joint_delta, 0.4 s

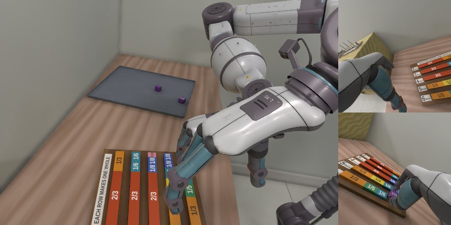R joints 97 39 -104 129 15 -90 104, 603 -45 65, 22 -1 -98, 97 -9 22, 10, tips 22 36 153, 24 79 155, 9 55 83. L joints 83 57 -51 128 48 -96 66, 650 234 261, 0 0 -100, -98 -18 0, 119, tips 22 14 152, 30 -130 154, 6 -130 154. Torso joints 469. Base. Camera 799 489 543, -19 -84 -51, -98 15 13

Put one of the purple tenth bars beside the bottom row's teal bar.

R498496500498499498500490t501509498i501491498m500500498 L499501500500500501500500
